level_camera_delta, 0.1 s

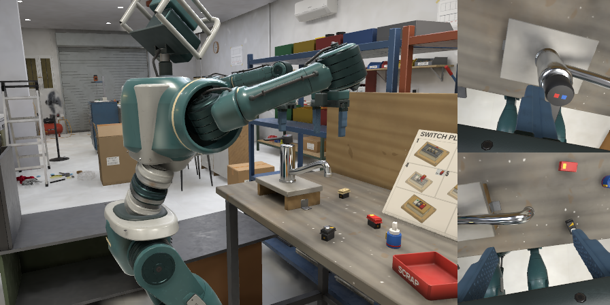R 297 149 1070, 0 100 -1, 50 -1 -87, 90. L 193 168 1316, 0 100 -1, 42 -1 -91, 0. Base. Camera 1232, 0 19 98, 100 3 0

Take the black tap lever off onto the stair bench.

R500500500 L501494496501500499540 B500500500
